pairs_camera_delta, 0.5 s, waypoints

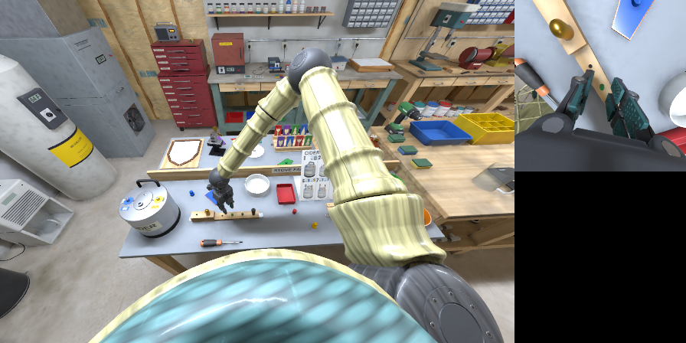R -159 179 877, -1 67 75, 67 -55 50, 32. Base. Head -20 48. Camera 871, 0 -67 -74

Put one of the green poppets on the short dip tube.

position x=+14 y=+8 z=+9 rotation rx=+0.0 ry=-1.7 rz=-2.2 | base forward=+0 left=+0 turn_left=+0.0 | head pan=+0.1 tilt=-0.1
